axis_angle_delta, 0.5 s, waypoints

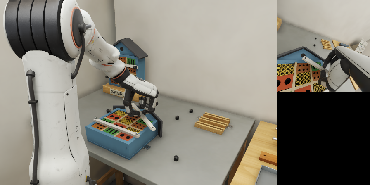R 500 245 930, 0 -1 -100, 90 -43 0, 1, tips 24 49 155, 26 78 157, 9 64 89, -14 60 80, -31 60 72. Base. Camera -73 -354 1384, 63 67 -39, 73 -69 -2

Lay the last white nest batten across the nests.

position: -0.6 6.9 -0.3; rotation: 0.03 0.00 1.00 31.1; gripper: 0.0; thumb: 0.1 0.9 -0.3; index: 0.2 -0.8 -0.4; middle: 0.0 0.0 0.0; ring: 0.0 0.0 0.0; little: 0.1 0.0 0.0
base: 0.0 0.0 0.0
